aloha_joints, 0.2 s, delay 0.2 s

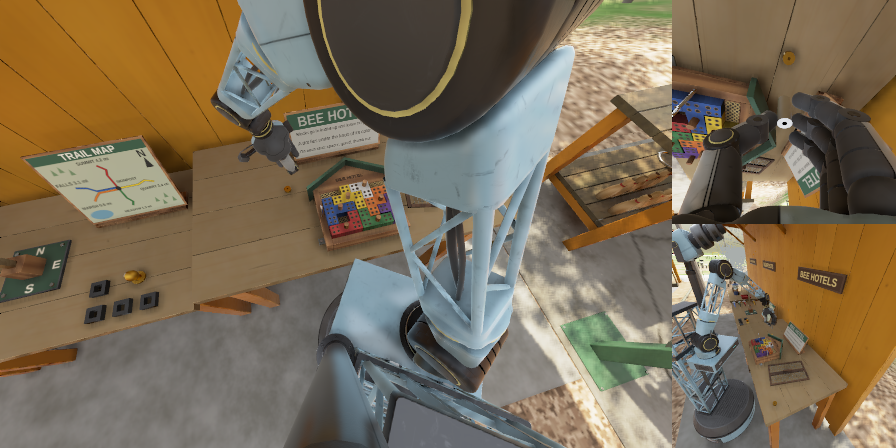R joints -66 24 -3 106 -20 50 28, 404 533 177, 27 -10 -96, 64 77 10, 17, tips 0 -20 176, 30 19 178, 0 20 178, -30 19 178. Torso joints 451. Base. Camera -4 224 760, 39 14 -91, 34 -94 0
[-1.158, 0.422, -0.046, 1.857, -0.356, 0.865, 0.484, 0.11, 0.000, -0.020, 0.176, 0.030, 0.019, 0.178, 0.000, 0.020, 0.178, -0.030, 0.019, 0.178, 0.451, 0.000, 0.000, 0.000]

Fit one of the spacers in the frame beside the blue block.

[-1.204, 0.247, -0.060, 2.086, -0.367, 0.855, 0.638, 0.09, 0.000, -0.018, 0.176, 0.030, 0.020, 0.178, 0.000, 0.017, 0.178, -0.030, 0.019, 0.178, 0.451, 0.000, 0.000, 0.000]
